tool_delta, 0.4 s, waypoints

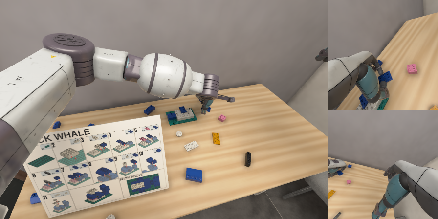R 485 191 344, 0 100 0, 19 0 98, 119, tips 21 -14 152, 30 130 154, 6 130 155. L 216 534 522, 0 100 1, -30 1 -96, 12, tips 24 -34 134, 26 -79 136, 9 -54 81. Base. Head 11 46. Camera 595, 0 72 69, 100 0 0

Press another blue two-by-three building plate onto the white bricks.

R501500500500500500500 L454527499500500560488t501489495i502511495m500499499 B500500500 E499500
